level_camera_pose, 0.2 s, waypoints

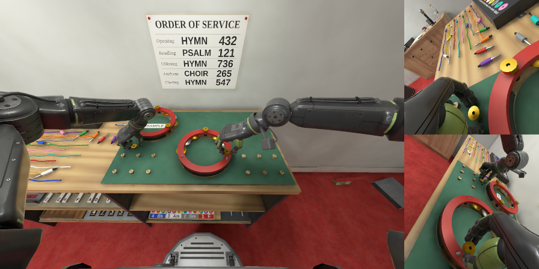R 97 415 312, 0 100 1, -97 -1 26, 18, tips 13 30 124, 23 63 125, 6 65 126, -10 43 56, -22 42 51. L -317 485 401, 0 100 -1, 98 0 19, 38, tips 15 -20 124, 24 -73 125, 6 -73 125, -10 -40 66, -21 -39 59. Base. Head 0 46. Camera 515, 0 72 70, 100 0 0
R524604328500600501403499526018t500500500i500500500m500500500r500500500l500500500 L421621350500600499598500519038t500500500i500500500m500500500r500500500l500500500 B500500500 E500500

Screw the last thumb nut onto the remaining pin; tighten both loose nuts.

R525605327497600500403497526004t501512496i499496498m500492497 L421621350500600499598500519039i499500500r500499499 E497500
